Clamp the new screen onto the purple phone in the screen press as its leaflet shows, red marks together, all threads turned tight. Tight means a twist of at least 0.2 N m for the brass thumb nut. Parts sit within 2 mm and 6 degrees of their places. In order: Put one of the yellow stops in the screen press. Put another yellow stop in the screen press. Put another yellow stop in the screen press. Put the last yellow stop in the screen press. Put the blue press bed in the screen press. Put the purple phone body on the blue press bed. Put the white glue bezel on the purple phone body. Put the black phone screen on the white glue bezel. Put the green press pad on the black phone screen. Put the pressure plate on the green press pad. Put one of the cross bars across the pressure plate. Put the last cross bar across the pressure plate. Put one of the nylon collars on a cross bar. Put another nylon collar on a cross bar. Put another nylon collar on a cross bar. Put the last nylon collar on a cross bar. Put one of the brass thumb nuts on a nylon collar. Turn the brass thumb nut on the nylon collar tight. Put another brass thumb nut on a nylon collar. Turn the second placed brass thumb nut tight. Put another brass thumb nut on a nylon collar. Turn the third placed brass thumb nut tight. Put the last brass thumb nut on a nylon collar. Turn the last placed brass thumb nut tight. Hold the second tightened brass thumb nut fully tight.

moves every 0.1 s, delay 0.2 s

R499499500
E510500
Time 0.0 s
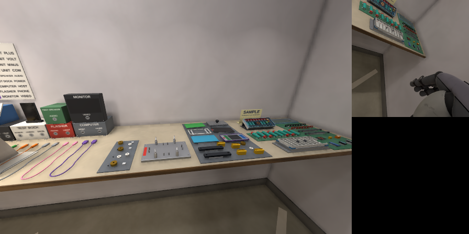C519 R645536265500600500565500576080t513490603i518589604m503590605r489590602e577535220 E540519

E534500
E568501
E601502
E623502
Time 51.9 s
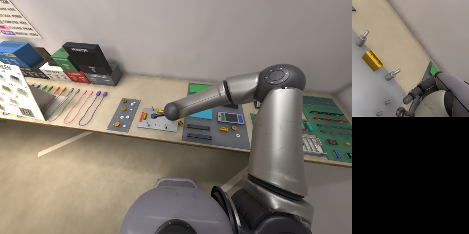C558 R496633334501600499515500599003t513528602i514551603m505537555r492535549e553545298 E502558

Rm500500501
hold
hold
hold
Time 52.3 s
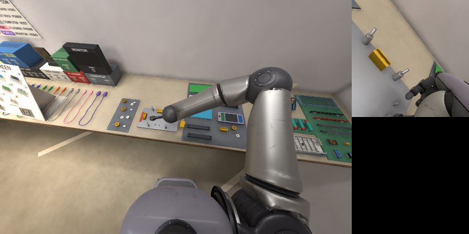C558 R495636335500600500515500599017t513519604i513560605m505536562r492534556e551548299 E502558

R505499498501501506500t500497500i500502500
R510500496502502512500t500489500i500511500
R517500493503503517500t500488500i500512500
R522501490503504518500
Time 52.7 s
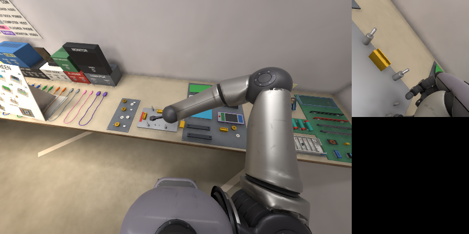C558 R495636335499600500515500599018t513518604i513561605m505536562r492534556e552548299 E502558

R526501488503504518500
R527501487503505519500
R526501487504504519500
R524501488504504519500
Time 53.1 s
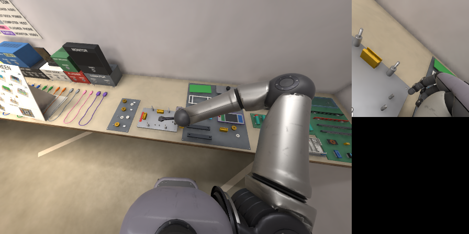C558 R501636332481598504519500598035t513507604i513572605m505536562r492534556e565550295 E502558

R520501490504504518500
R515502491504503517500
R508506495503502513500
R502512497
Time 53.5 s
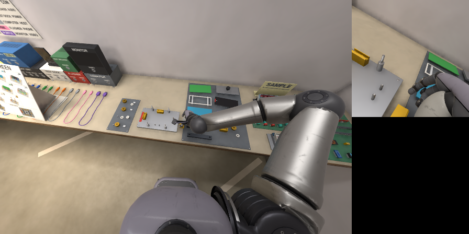C558 R508637329461592509523500597036t513506604i513573605m505536562r492534556e581556287 E502558

R498516499
R496518500
R496518500
R496516500e495516505
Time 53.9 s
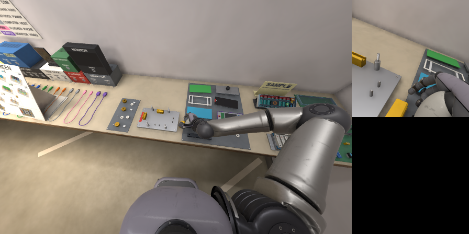C558 R510639328452587512525500597036t513506604i513573605m505536562r492534556e586562284 E502558

R497511500
R498506500
hold
hold
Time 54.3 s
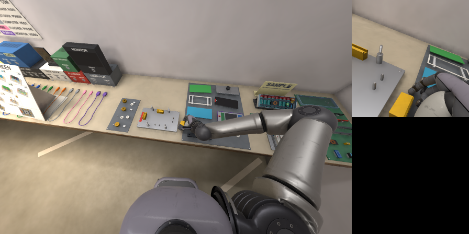C558 R509644328451587512525500597036t513506604i513573605m505536562r492534556e585566285 E502558

hold
Rt500506500i500495500
Ri500494500
Rt500506500i500494500
Rt500504500i500495500
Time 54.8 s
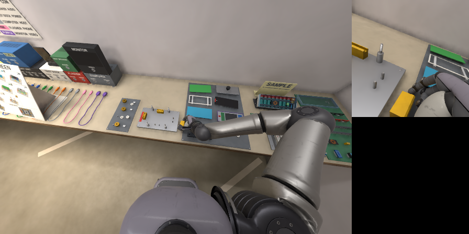C558 R509645328451587512525500597034t513507604i513572605m505536562r492534556e585566285 E502558

Rt500504500i500495500
Ri500495500
Rt499500500i500501500
Rt500503500i500497500r500500499
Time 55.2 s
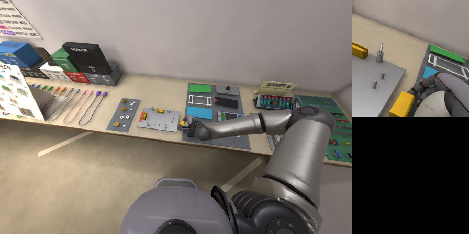C558 R509645328451587512525500597024t513513604i513565605m505536562r492534556e585566285 E502558

Rt501508499i501492499m500500497r500500497
hold
Rt500509499i501491499
Rm500500497r500500498
Rt500509499r500500498
Rm500500497r500500498
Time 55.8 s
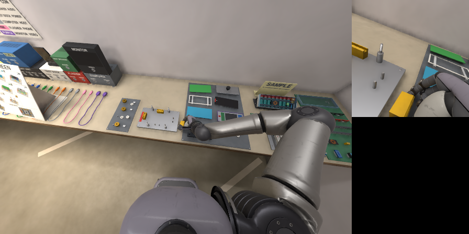C558 R509645328451587512525500597022t513514604i513563605m505536560r492534553e585566285 E502558

Rm500500497r500500498
hold
Rm500500498r500500498
R499498500
R499495500
R499493500500500497500m500501499r500501499
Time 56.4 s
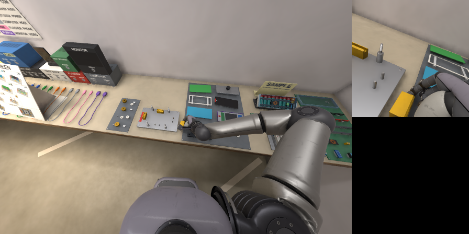C558 R509645328451587512525500597022t513515604i513563605m506536555r492534550e585566285 E502558

R498492500499499493500
R496492500497498487500
R495494501496498482500
R494495501495498479500m500500499r500501499
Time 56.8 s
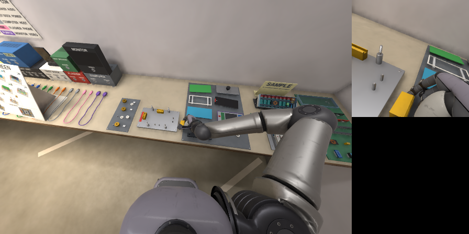C558 R509643328453588512525500597023t513515604i513563605m506537554r492535548e584564286 E502558

R494497501495498477500
R494497500495497476500
R494498500495497475500
R494499500495498475500e456484516
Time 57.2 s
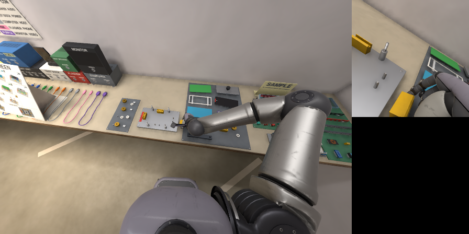C558 R508642328472596507523500597023t513515604i513563605m506537553r492536547e575556292 E502558

R493499501495498475500e456488514
R493499501495498475500
R493499500495498475500
R494500500495498475500
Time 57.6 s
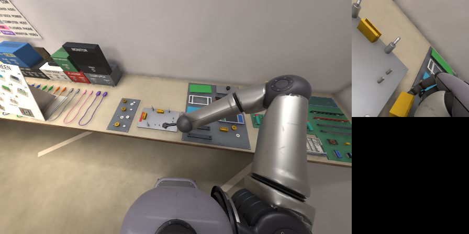C558 R507642328499600501520500598023t513515604i513563605m506537553r492536547e561551297 E502558

R494501500496498475500
R494503500496497475500
R494504500496497475500
R495505499497498479500
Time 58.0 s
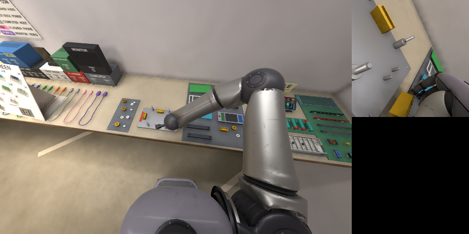C558 R507642329526597495518500598023t513515604i513563605m506537553r492536547e547549300 E502558

R496505499
R498504499
R499503500500500498500
R499503500
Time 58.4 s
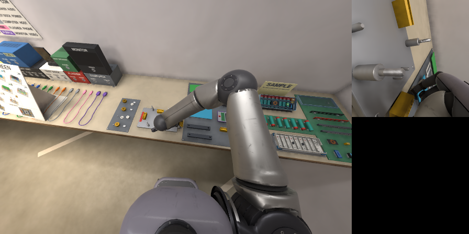C558 R506644328548587493515500599023t513515604i513563605m506537553r492536547e535551301 E502558

R498503500
R498503500
R498503500
hold
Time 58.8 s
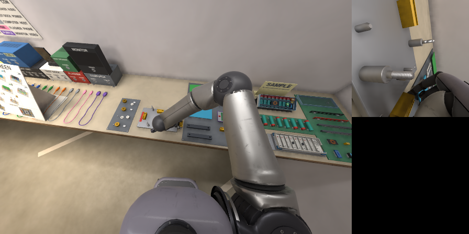C558 R505645329549587493515500599023t512515604i513563605m506537553r492536547e533552302 E502558

hold
hold
Rt503509499
hold
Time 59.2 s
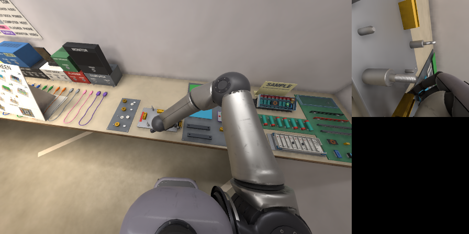C558 R505645329550587493515500599023t512515604i513563605m506537553r492536547e533553302 E502558

hold
R500500500
hold
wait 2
Rt501505499i501495499
